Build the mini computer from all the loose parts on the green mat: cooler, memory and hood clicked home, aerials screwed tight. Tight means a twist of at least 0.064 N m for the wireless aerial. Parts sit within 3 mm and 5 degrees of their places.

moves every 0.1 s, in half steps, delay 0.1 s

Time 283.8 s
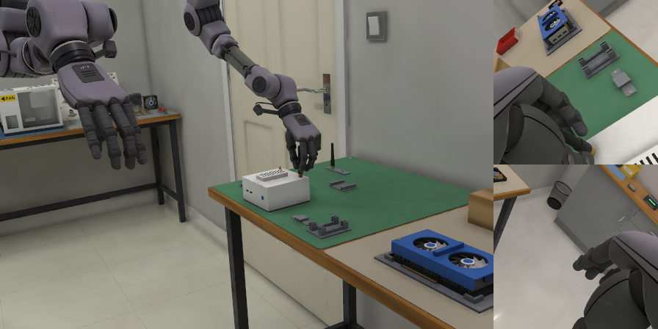C515 R443549439500600500568500426096t515488623i526605624m505606625r484606622l460602603e379513520 L525599584498600501449499586016t515469624i522438625m505437625r489460566l473462559e463499640

L500500497500450497500
L500500497500452497500
L499500496500450497500
L500500497499440499500
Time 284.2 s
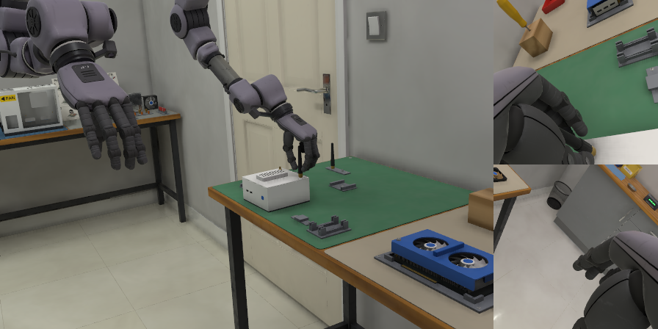C515 R443548439500600500568500426096t515488623i526605624m505606625r484606622l460602603e379513520 L525599583499600500417499555016t515469624i522438625m505437625r489460566l473462559e455501634

L503500497500420500500
L504498499500404500500
L504498499499394499500
L504500501501388499500
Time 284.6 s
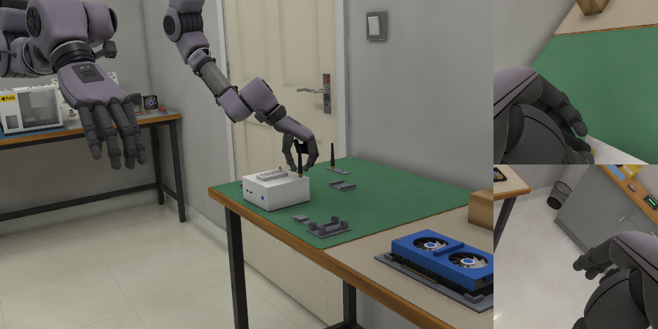C515 R443549439500600500568500426096t515488623i526605624m505606625r484606622l460602603e379513520 L525599583499600499400499502016t515469624i522438625m505437625r489460566l473462559e451503626

L503500500503384500500
L501500499501382501500t500497500i500502500m500503500
L500500500500382500500t500495500i500504500m500505500
L500500503501382501500t500495500m500505500
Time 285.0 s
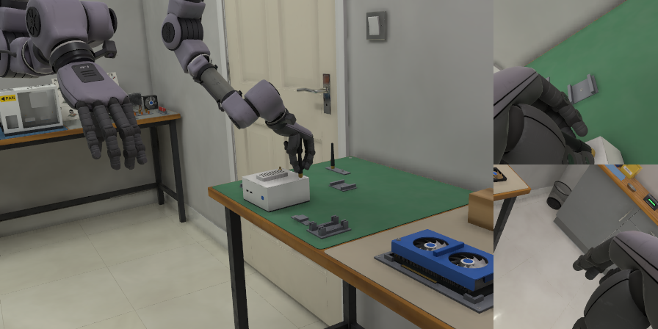C515 R443548439500600500568500426096t515488623i526605624m505606625r484606622l460602603e379513520 L526599583501600499432499427016t515468624i522438625m505438626r489460566l473462559e454509609

L500500503501380501500t500499500i500504500m500506500
L501498501500388503500i500504500m500506499
L501498501501414504500i500504500m500506499
L500500500501448504500i500505500m500500499
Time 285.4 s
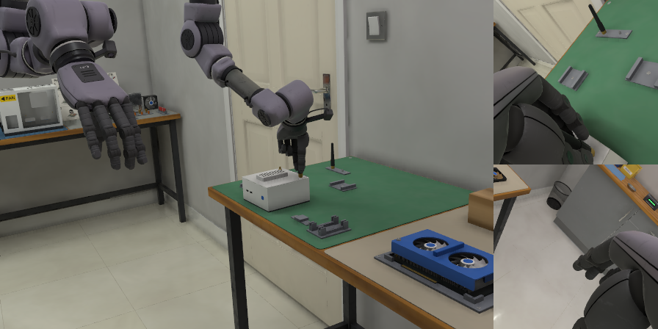C515 R443548439500600500568500426096t515488623i526605624m505606625r484606622l460602603e379513520 L526599584502600499511499401009t515467625i521443625m505444626r489460566l473462559e468514599

L501500499500498503500i500505500
L500500497499546501500t500496499i500501500m500503499
L499502499499584501500t501490497i500502498m500507497r500500499l500500499
L500502497499608501500t501485495i500505497m500509496r500500497l500500497
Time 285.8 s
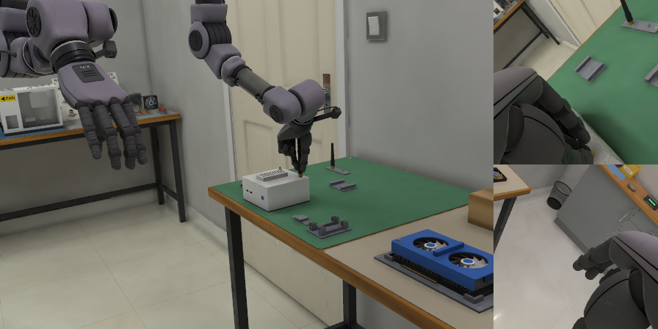C515 R443549439500600500568500426096t515488623i526605624m505606625r484606622l460602603e379513520 L526599584501600500517500401007t515467625i521446626m505444625r489460566l473462559e470514598

L500500497500618500500t501483495i499507497m500509496
L499500499500618500500m500509496r500500497
L499500499499620499500r500500497l500500498
L497500500499622499500l500500498
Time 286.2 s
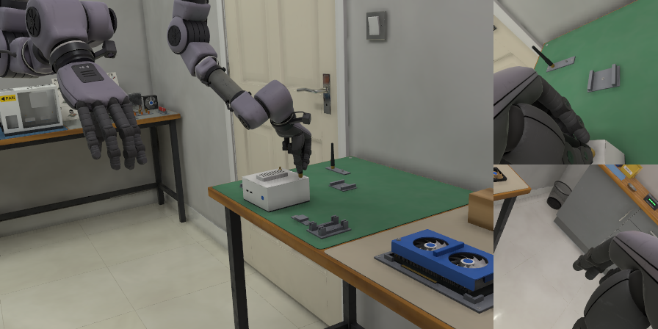C515 R443548439500600500568500426096t515488623i526605624m505606625r484606622l460602603e379513520 L526599583499600500440500420004t516464624i521446625m505445625r489460563l473462557e455510607

L497500500499620499500r500500497l500500498
L497500500499616499500r500499497l500499498
L499500501497602500500
L497500503499592501500t500485494r500499498l500499498
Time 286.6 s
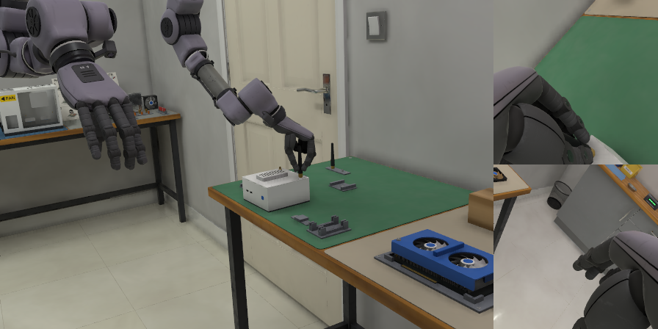C515 R443549439500600500568500426096t515488623i526605624m505606625r484606622l460602603e379513520 L526599583500600500400500495004t516464625i521446625m505445625r488459559l473462554e451504624

L497500503499580501500
L500500503499564501500
L500500503499554499500r500499499l500499498
L500500503499550499500
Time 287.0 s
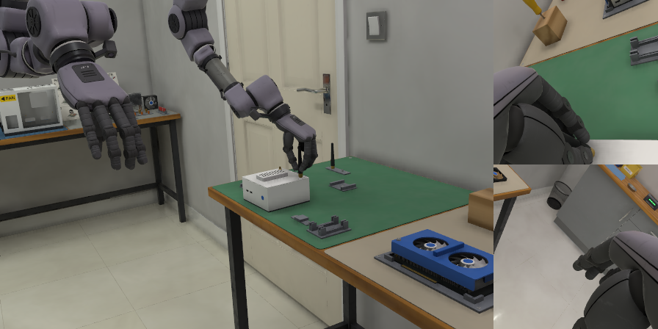C515 R443548439500600500568500426096t515488623i526605624m505606625r484606622l460602603e379513520 L525599583499600500414499552004t516464624i521446625m505445625r488458557l473461552e455501633

L500500503500548500500
L500500503501554501500
L500500503501564501500
L500500503500568500500
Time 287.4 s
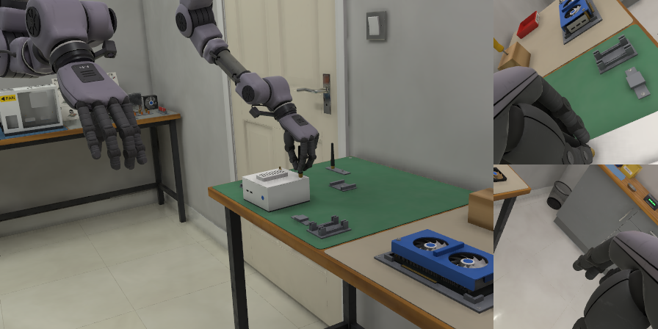C515 R443548439500600500568500426096t515488623i526605624m505606625r484606622l460602603e379513520 L525599583500600500439500580004t516464624i521446625m505445625r488457556l472460551e461499639

L500500503500574500500
L500500503500592503500t499486495
L500500503500606503500
L500500503500616503500
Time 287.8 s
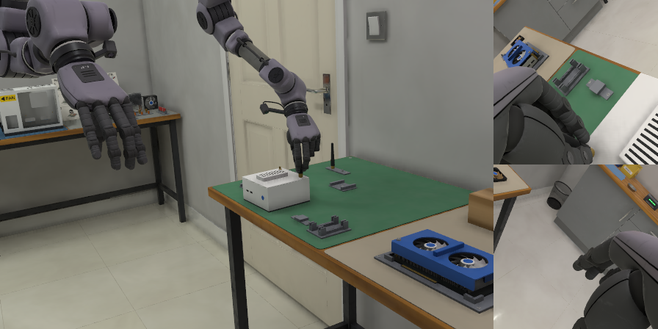C515 R443549439500600500568500426096t515488623i526605624m505606625r484606622l460602603e379513520 L525599583500600501491499600004t516464624i521446625m505445625r488457556l472460551e477498645

L503500503501618501500
L503500503501618501500
L503500503501614501500t496486495i499508497
L501500504503592503500
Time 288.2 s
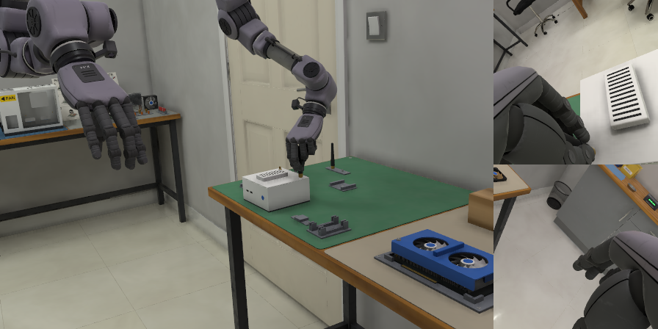C515 R443548439500600500568500426096t515488623i526605624m505606625r484606622l460602603e379513520 L525599584501600500570499571003t519464624i521445625m505447625r488457556l472460551e491503635

L501498504503566503500t492487495i499509496m500506497
L500498503501536501500
Lt489489495i499511495
L503498503503502500500
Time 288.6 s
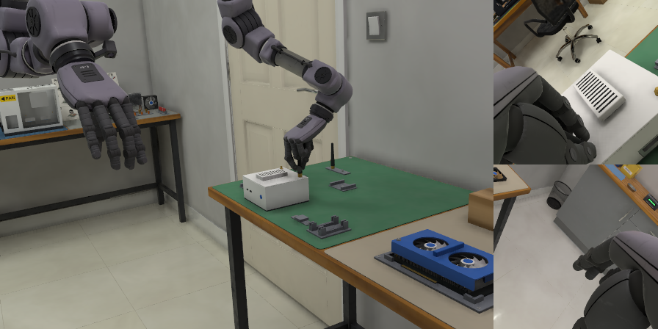C515 R443548439500600500568500426096t515488623i526605624m505606625r484606622l460602603e379513520 L525599584500600499596500529001t521462624i521444625m505448625r488457556l472460551e493508623

hold
hold
L501498501501514499500t488485494i499512495m500507496
L501498501501528499500t489476490i499517493m500511494
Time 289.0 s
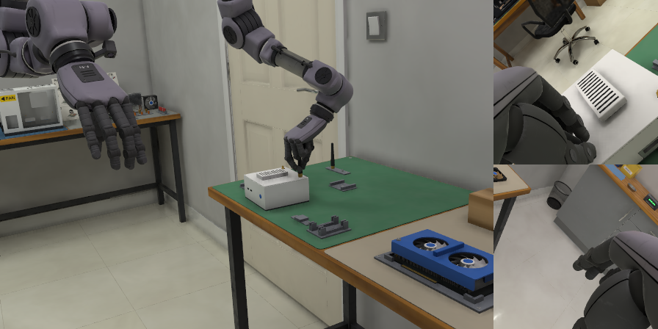C515 R443548439500600500568500426096t515488623i526605624m505606625r484606622l460602603e379513520 L525599584500600500596500528001t521462623i521444625m505448625r488457556l472460551e493508623

L500498497500534500500t489474488i499518492m500512493
L500498497501532501500
L501498499503520500500t488475488
hold
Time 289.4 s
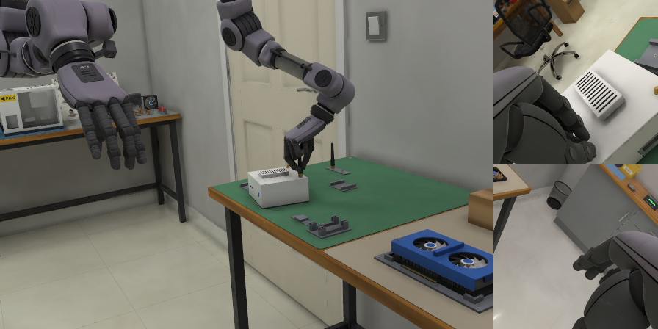C515 R443548439500600500568500426096t515488623i526605624m505606625r484606622l460602603e379513520 L525599584500600500600500507000t521462624i521444625m505448625r488457556l472460551e492510617

hold
Lt487475488
Lt493481492i499514494m500509495
L501498501501502499500t496493498i500505499m500503499
Lt500501500i500499500m500499500
hold
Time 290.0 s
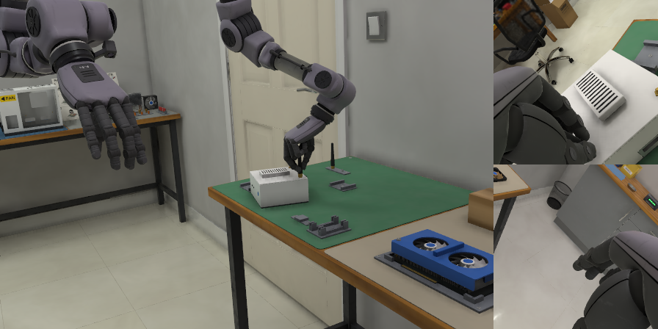C515 R443548439500600500568500426096t515488623i526605624m505606625r484606622l460602603e379513520 L525599584500600500600500504001t521462624i521444625m505448625r488457556l472460551e492510617

Lt499501500i500500499m500499500
L499500501t499501500i500500499m500498500
Lt499503500i500498500m500496500
L500494503t497508500i501494500m500490500r500501503l500501502
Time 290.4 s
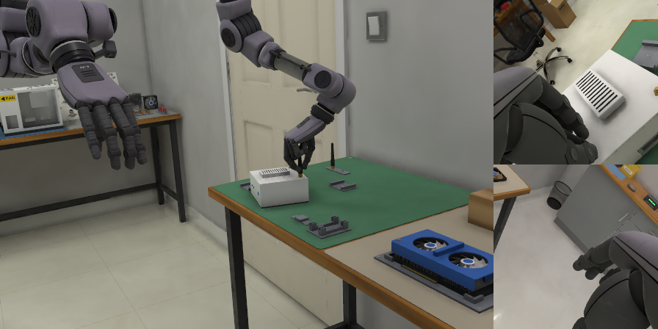C515 R443548439500600500568500426096t515488623i526605624m505606625r484606622l460602603e379513520 L526599584501600500600499504005t522464624i521441625m505446625r488457556l472460551e492510616

L500482503t495513500i501491500m500485499r500501505l501502505
L500464503t495509500m500488500r500501505l501502506
L499446501t497504500m500495500r500501505l500501505
L499434501t498499500r500501505l500500504
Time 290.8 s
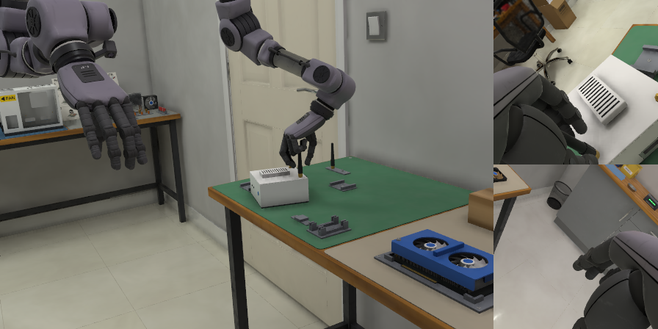C515 R443549439500600500568500426096t515488623i526605624m505606625r484606622l460602603e379513520 L525595584501600501600499504027t517475624i522434625m505432625r488459561l473462555e491510620

L500430500r500501504
L500442500l500500502
L500464500
L500482500
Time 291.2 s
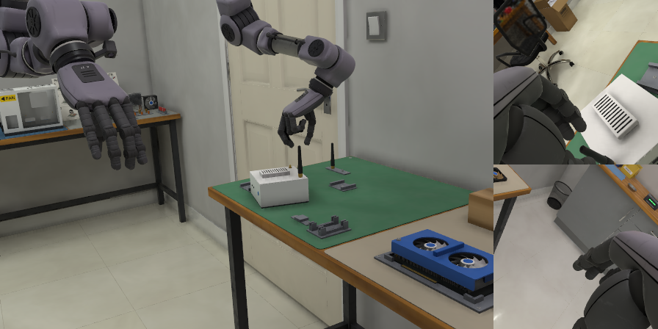C515 R443549439500600500568500426096t515488623i526605624m505606625r484606622l460602603e379513520 L525581584501600501600499503027t515474624i522432625m505432625r489460566l473462559e492506629

hold
hold
hold
hold
L500492500
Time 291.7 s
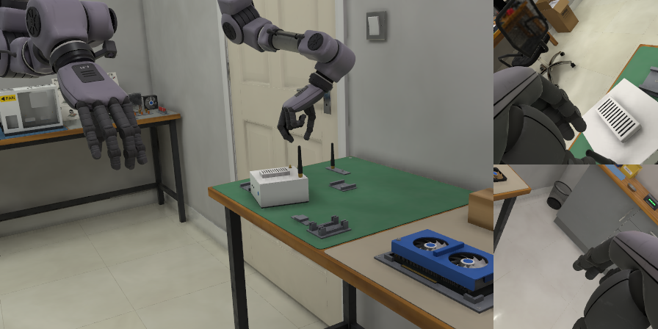C515 R443549439500600500568500426096t515488623i526605624m505606625r484606622l460602603e379513520 L525579584501600501600499504027t515474624i522432625m505432625r489460566l473462559e492505630

L500486500
L500484500
L500486500
L500492500
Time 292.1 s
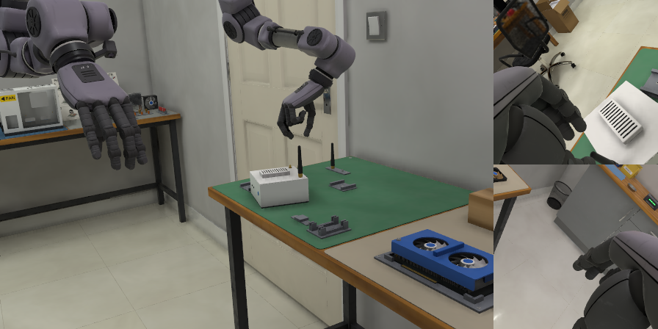C515 R443549439500600500568500426096t515488623i526605624m505606625r484606622l460602603e379513520 L525576584501600501600499504027t515474624i522432625m505432625r489460566l473462559e493504631

hold
hold
L500500500 B500500501
B500500511
B500500527
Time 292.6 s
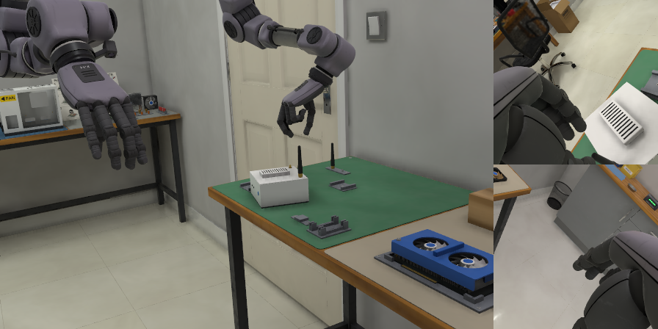C515 R444549439500600500568500427096t515488623i526605624m505606625r484606622l460602603e379513520 L525576585500600501600499504027t515474624i522432625m505432625r489460566l473462559e493504632

B500500544
B500499556
B500499561
B500500560
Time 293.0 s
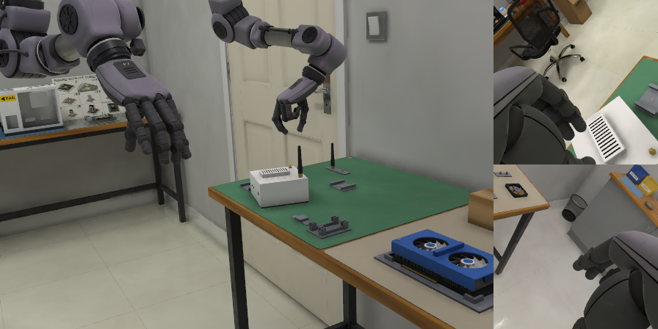C515 R461549442500600500577500437096t515488623i526605624m505606625r484606622l460602603e384513514 L521575597500600501598500518027t515474624i522432625m505432625r489460566l473462559e485504639

B500500548
B500500533
L499500498
hold
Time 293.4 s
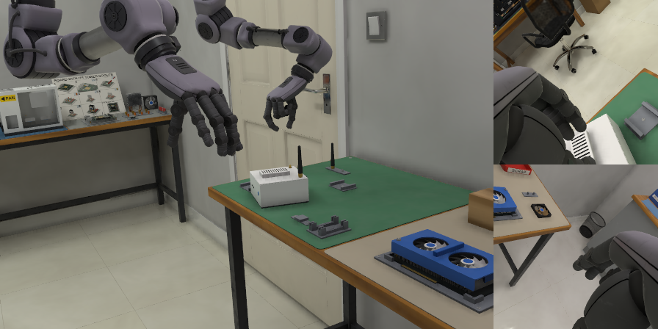C515 R476549446500600500585500447096t515488623i526605624m505606625r484606622l460602603e392513508 L516576608500600500595500530027t515474624i522432625m505432625r489460566l473462559e473504646

hold
hold
hold
L505502504500490500500
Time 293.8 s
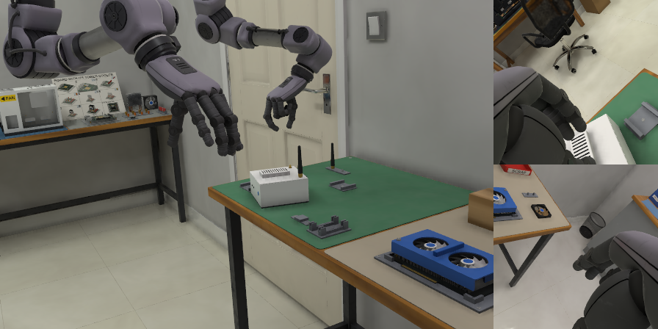C515 R476549446500600500585500447096t515488623i526605624m505606625r484606622l460602603e392513508 L516575608500600501595499530027t515474624i522432625m505432625r489460566l473462559e473504646

L508504509500480500500
L514506517500464500500
L519508521500450500500
L526510529500436500500
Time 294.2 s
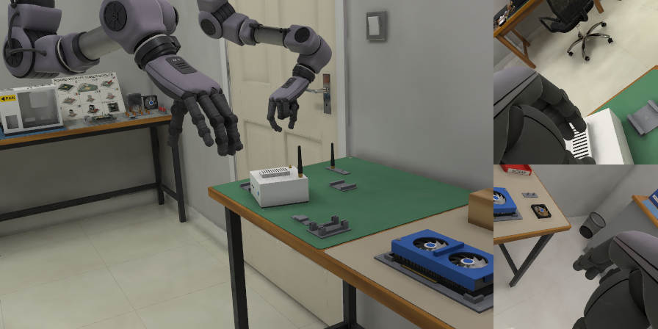C515 R476548446500600500585500447096t515488623i526605624m505606625r484606622l460602603e392513508 L518577611500600501587499549027t515474624i522432625m505432625r489460566l473462559e475501651

L529512534499428498500
L530512536499422498500
L531512535497420499500
L531514535497420499500
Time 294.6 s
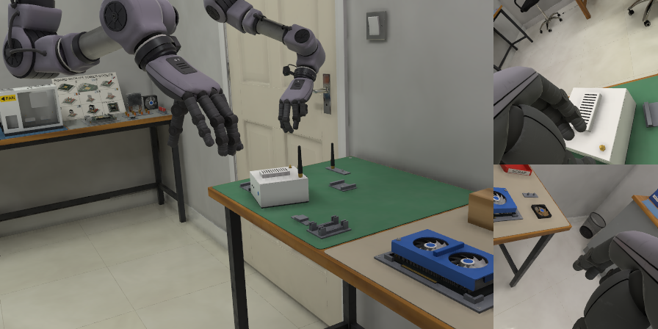C515 R476549446500600500585500447096t515488623i526605624m505606625r484606622l460602603e392513508 L524579617500600501557499582027t515474624i522432625m505432625r489460566l473462559e479489665

L531514535499422498500
L531514535499420498500
L531514535499420498500
L530512536501422497500
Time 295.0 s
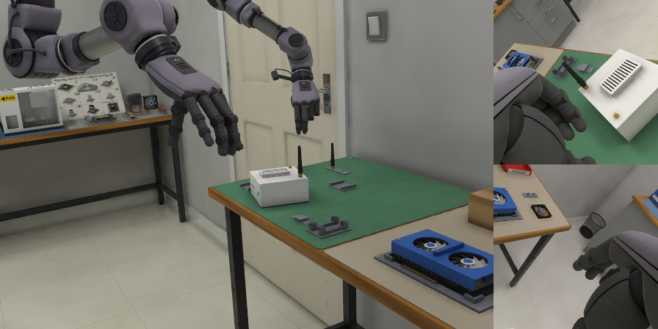C515 R476549446500600500585500447096t515488623i526605624m505606625r484606622l460602603e392513508 L531582625500600500495500600027t515474624i522432625m505432625r489460566l473462559e479480673

L530514536501420497500
L530514533499422498500
L529514532499424498500
L528512533501428497500
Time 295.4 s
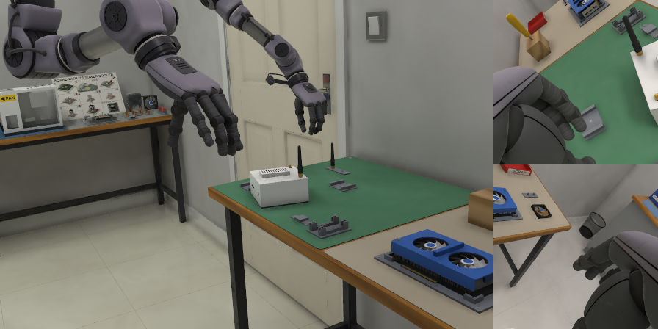C515 R476549446500600500585500447096t515488623i526605624m505606625r484606622l460602603e392513508 L538585632499600500441499581027t515474624i522432625m505432625r489460566l473462559e473479674

L525512527501432497500
L524512526502436499500
L524512526502436499500
L526512526501436497500
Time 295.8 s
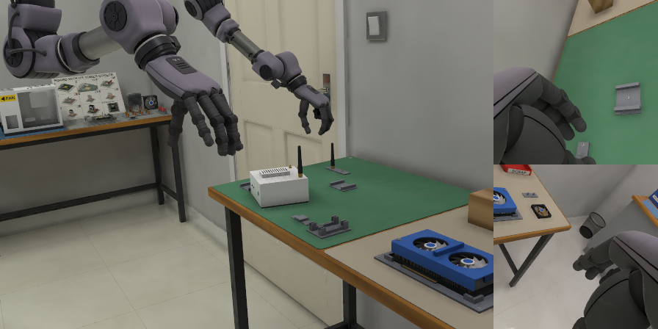C515 R476548446500600500585500447096t515488623i526605624m505606625r484606622l460602603e392513508 L543587639499600501410499544027t515474624i522432625m505432625r489460566l473462559e463486668

L526514526501432497500
L530514529501426497500
L532514532501420497500
L531514535502422499500
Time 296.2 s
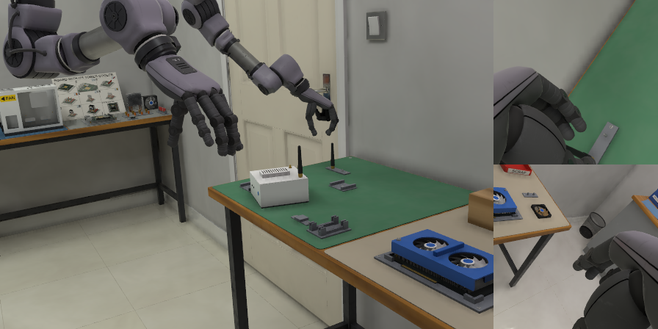C515 R476549446500600500585500447096t515488623i526605624m505606625r484606622l460602603e392513508 L549590645499600500400499493027t515474624i522432625m505432625r489460566l473462559e462493662

L530514533502424499500
L529514532502424499500
L527516528502432499500
L522514522503446501500
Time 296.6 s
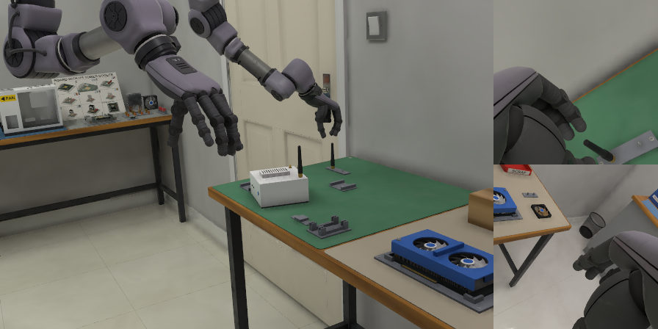C515 R476548446500600500585500447096t515488623i526605624m505606625r484606622l460602603e392513508 L556593652500600500420500440027t515474624i522432625m505432625r489460566l473462559e467500653

L513514515501462502500
L509512508500476500500
hold
hold
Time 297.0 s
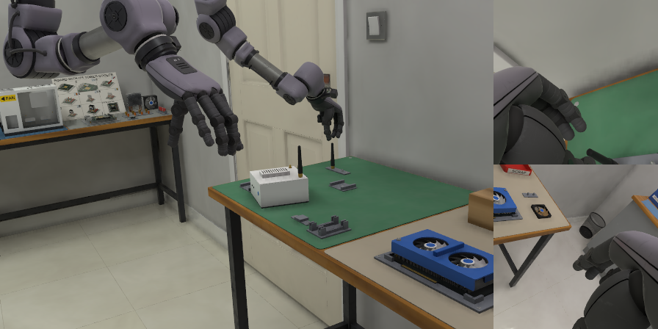C515 R476549446500600500585500447096t515488623i526605624m505606625r484606622l460602603e392513508 L559596655500600500437500422027t515474624i522432625m505432625r489460566l473462559e474504646

hold
L500510500
L500524500501500502500
L500544500
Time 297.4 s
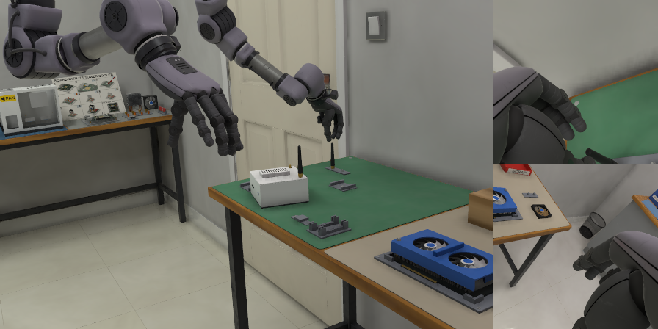C515 R476549446500600500585500447096t515488623i526605624m505606625r484606622l460602603e392513508 L559597655500600500437500422027t515474624i522432625m505432625r489460566l473462559e474504646

L502562499
L502568499
L499564498t500499500i500501500m500501500
L499546498502502499500t500496500i500505500m500504500
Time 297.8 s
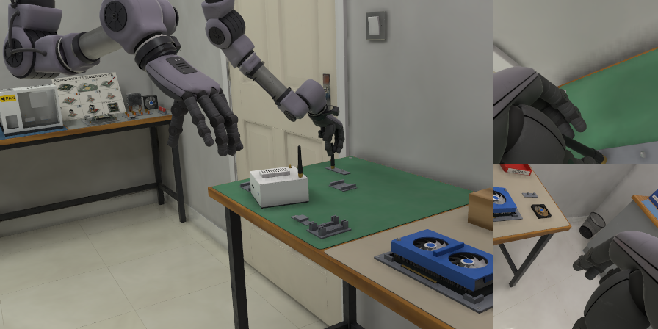C515 R476548446500600500585500447096t515488623i526605624m505606625r484606622l460602603e392513508 L559610655499600500437500422027t515474624i522432625m505432625r489460566l473462559e481508636

L497526499m500504500
L498512501500500500500t500496500i500505500m500505500
Lt500497500i500505500m500505500
Lt500497500i500505500m500505500
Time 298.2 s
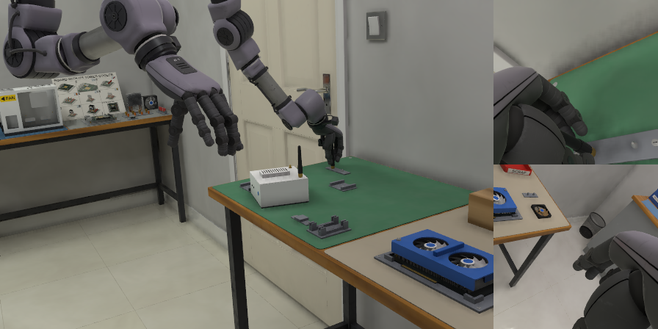C515 R476549446500600500585500447096t515488623i526605624m505606625r484606622l460602603e392513508 L558615655499600501436500423017t515470624i522438625m505437625r489460566l473462559e487509629

Lt500497500i500505500m500505500
Lt500497500i500505500m500505500
Lt500496500i500505500m500505500
Li499506500m500505500
